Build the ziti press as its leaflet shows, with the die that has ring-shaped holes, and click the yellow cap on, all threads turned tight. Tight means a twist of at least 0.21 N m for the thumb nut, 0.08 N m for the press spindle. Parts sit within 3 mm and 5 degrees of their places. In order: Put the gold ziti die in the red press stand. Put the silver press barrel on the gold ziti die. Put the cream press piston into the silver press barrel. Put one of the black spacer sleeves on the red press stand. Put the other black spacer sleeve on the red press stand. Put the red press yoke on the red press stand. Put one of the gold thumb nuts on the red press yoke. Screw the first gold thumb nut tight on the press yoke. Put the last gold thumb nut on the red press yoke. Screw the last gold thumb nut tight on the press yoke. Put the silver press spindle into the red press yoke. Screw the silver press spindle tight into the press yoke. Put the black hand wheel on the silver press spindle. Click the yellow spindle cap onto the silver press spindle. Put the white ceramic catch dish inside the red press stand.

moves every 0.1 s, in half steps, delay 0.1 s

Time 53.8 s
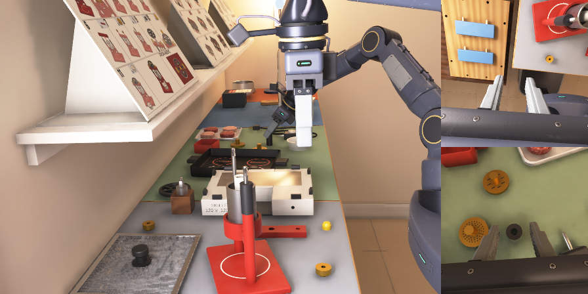C516 R531616672443579524539500592045e611536604 L527550416500600500511500599032e604505414

hold
R502498500498500500469
hold
R501498498500500500500
hold
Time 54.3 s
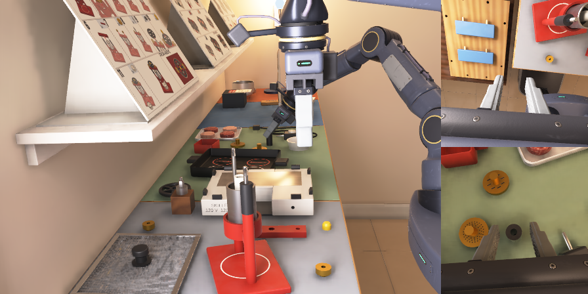C516 R531616672443579523539500592043e611536604 L527550416500600500511500599032e604505414

hold
hold
hold
hold
R501486496
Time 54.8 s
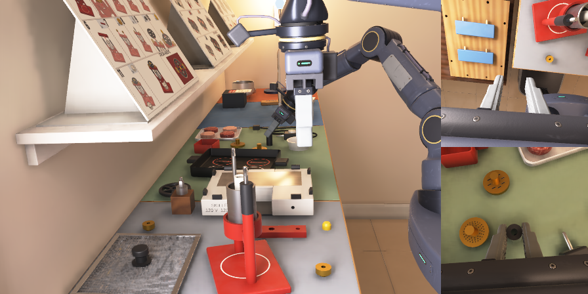C516 R531616672443579524539500592021e611536604 L527550416500600500511500599032e604505414

R500462492
R497442472500498500500
R493430446500496500500
R490426426500496500500
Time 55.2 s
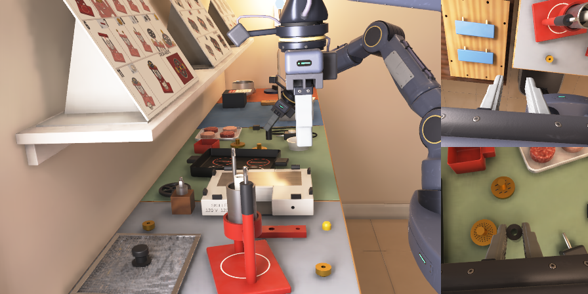C516 R530606666443579523538500593021e613529599 L527550416500600500511500599032e604505414

R490424418500494500500
R489426414500494500500
R487430413500494500500
R486434409500494500500
